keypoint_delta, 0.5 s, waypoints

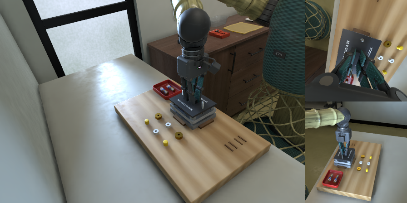R 90 390 536, -1 100 0, -85 -1 -53, 13. Camera 504, -7 60 80, 99 11 0

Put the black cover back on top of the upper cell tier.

R500501499489501493512501507
